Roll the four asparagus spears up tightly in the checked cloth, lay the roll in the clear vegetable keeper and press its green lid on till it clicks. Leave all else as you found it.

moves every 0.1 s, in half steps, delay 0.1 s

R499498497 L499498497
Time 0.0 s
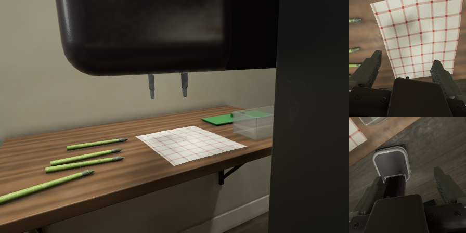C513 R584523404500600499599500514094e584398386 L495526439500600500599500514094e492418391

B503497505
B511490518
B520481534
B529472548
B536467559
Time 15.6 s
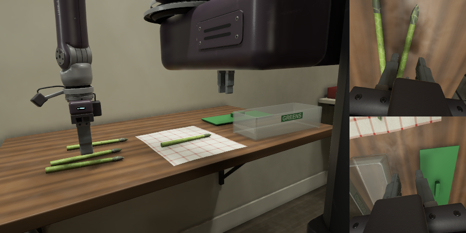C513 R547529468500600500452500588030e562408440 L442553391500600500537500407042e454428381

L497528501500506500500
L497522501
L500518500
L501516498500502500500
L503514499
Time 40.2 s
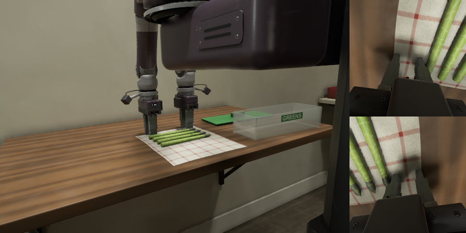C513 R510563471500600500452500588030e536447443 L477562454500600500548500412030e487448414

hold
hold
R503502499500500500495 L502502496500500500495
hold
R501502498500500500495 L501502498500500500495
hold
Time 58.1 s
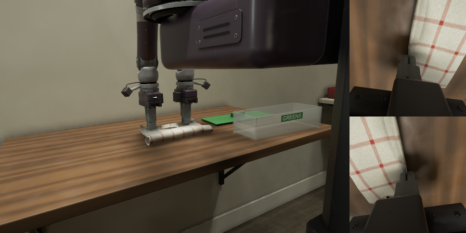C513 R509557470500600500452500588002e537442441 L478555453500600500548500412002e488441414

hold
hold
L500498500
hold
hold
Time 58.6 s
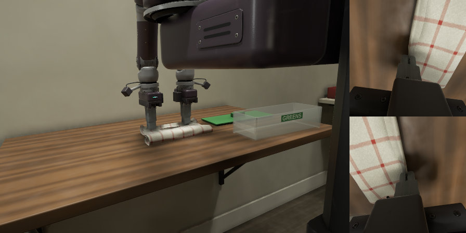C513 R509557470500600500452500588002e537442441 L478555453500600500548500412002e488441414

hold
R503498499500500500538 L501498498500500500538
hold
hold
hold
hold
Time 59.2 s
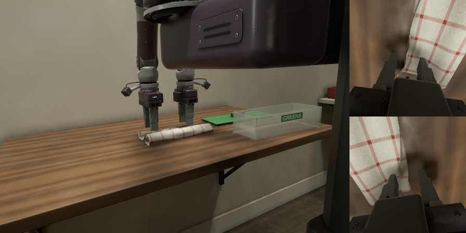C513 R510557470500600500452500588040e537442441 L478555453500600500548500412040e488441414

hold
R499488497 L501488498
R499472497 L498468499
R495462482 L488452483
R489458457 L475448453
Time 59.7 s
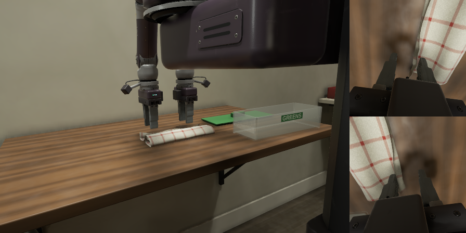C513 R509553470500600500452500588040e537437440 L477551453500600500548500412040e487435412

R484468433 L464452430
R482486419 L458462419
R482498419 L457470416
R484502429500502500500 L457472416
R487500446 L460472420
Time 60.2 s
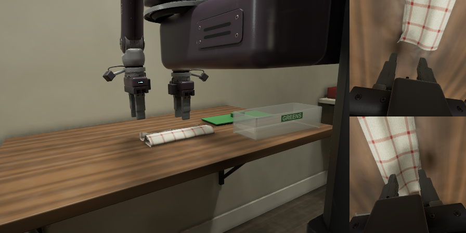C513 R505548452500600501452499588040e532430429 L467540433500600501548501412040e479420401

R492500461 L465474427
R498500475 L472480441
L480486458
L490492473
R502498501 L497496488
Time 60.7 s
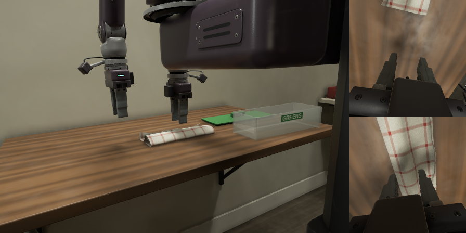C513 R503549444500600501453499588040e530429426 L458535418500600501548500412040e474414393

hold
L503498499
hold
hold
R504508495500498500540
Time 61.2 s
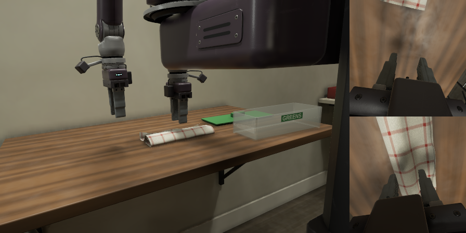C513 R503549444500600500453500588040e530429426 L458535417500600500548500412040e474414393

R505518494500498500540
R505522494500498500540
R503520493500498500511
R503520495
R503518497
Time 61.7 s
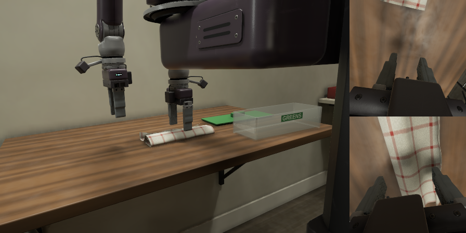C513 R504555443500600500451500587087e529434426 L458535417500600500548500412040e474414393

R503518499
R503518499
R501518498
R501518498
R503516499
